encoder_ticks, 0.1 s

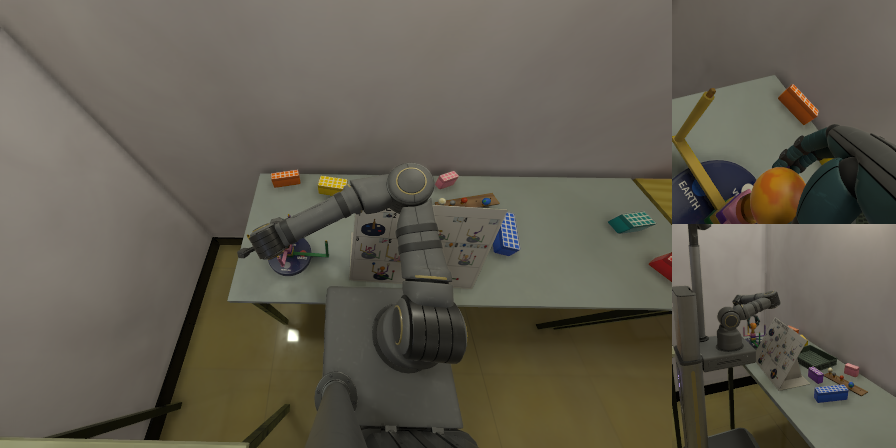R joints 4 73 83 120 66 -88 -69, 324 338 133, 0 0 -100, 99 15 0, 41, tips -2 11 102, 20 63 105, 5 67 105. Torso joints 576. Base. Camera 7 161 752, 52 1 -86, 2 -100 0
2088,2877,2993,3410,2799,1051,1258,41,-2,11,102,20,63,105,5,67,105,576,0,0,2048

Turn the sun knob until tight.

2148,2878,3011,3450,2778,1134,1143,44,-3,11,102,20,64,105,5,70,105,576,0,0,2048
